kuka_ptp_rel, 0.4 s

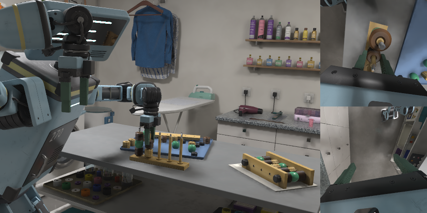R joints 40 123 19 118 135 -101 34, 308 -379 1193, 0 0 -100, 0 100 0, 110. L joints 106 67 -76 128 89 -96 44, 395 292 936, 0 0 -100, 30 95 0, 38. Torso joints 404. Base. Camera 644 -1252 1338, -13 98 -15, 99 14 4

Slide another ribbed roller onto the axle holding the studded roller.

L: PTP_REL {A1 -0.62, A2 0.07, A3 -0.30, A4 0.04, A5 -0.71, A6 0.54, A7 -0.08}
L: GRIP(25.4)
